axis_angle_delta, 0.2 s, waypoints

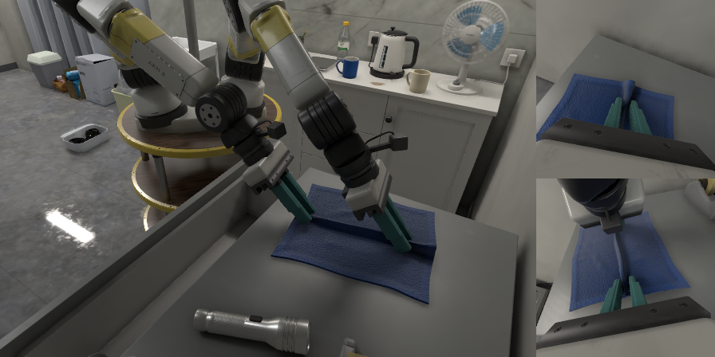R 712 165 201, 39 54 -74, 81 -58 0, 18. L 822 313 200, 36 50 -79, 81 -58 0, 18. Camera 1225 -28 654, -81 18 -56, 22 98 0

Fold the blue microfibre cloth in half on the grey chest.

right position: -0.1 -0.1 -0.3; rotation: -0.77 0.63 0.07 0.3; gripper: 1.8
left position: -0.1 0.0 -0.2; rotation: 0.23 -0.91 -0.34 0.1
